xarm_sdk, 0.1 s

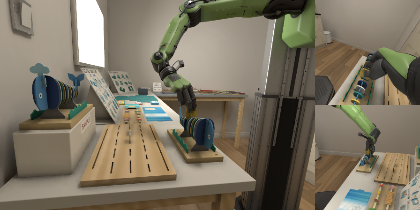R 299 -474 135, -7 39 -92, 90 43 12, 0, tips 15 42 124, 21 56 125, 3 55 124, -10 40 66. Base. Camera 904 -457 250, -96 -22 -18, -23 97 3
arm.set_servo_cartesian([299.3, -473.8, 134.8, 172.8, -22.3, 118.1])
arm.set_gripper_position(0)
arm.move_thumb(15.3, 42.1, 123.5)
arm.move_index(21.2, 56.4, 124.8)
arm.move_middle(3.4, 54.9, 124.2)
arm.move_ring(-9.8, 40.3, 66.2)
base.move(0.0, 0.0, 0.0)

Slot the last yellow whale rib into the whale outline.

arm.set_servo_cartesian([300.5, -473.8, 117.1, 172.6, -22.7, 118.5])
arm.move_thumb(15.5, 51.2, 120.3)
arm.move_index(20.9, 51.8, 123.1)
arm.move_middle(3.9, 50.8, 122.2)
arm.move_ring(-9.8, 40.3, 66.3)
